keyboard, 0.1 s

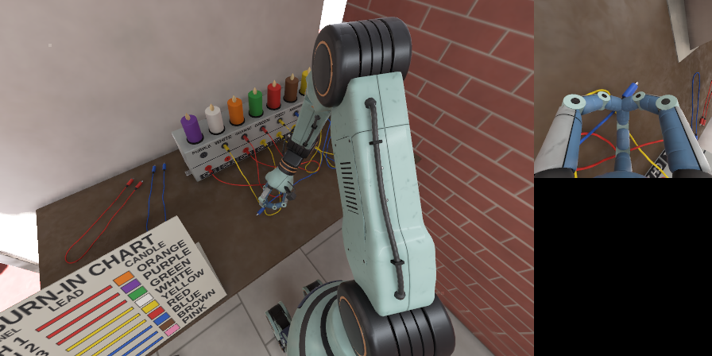R -6 659 364, -44 80 -40, -88 -30 36, 0, tips 0 -9 132, 5 1 132, -6 3 133. Base. Head -28 54. Camera 710, 0 81 59, 100 0 0

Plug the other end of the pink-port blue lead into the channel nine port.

> d1 r6
